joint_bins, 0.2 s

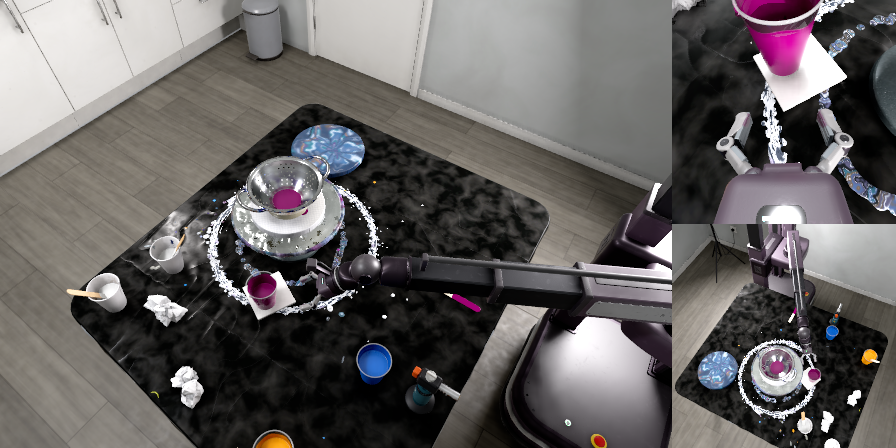R joints 61 170 172 13 -35 164, 548 -846 39, 51 -65 -56, -79 -61 -1, 70. Torso joints 408. Camera 960 -447 1058, -50 -35 -79, -58 82 0

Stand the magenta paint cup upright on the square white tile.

129 122 122 129 128 127 254 128
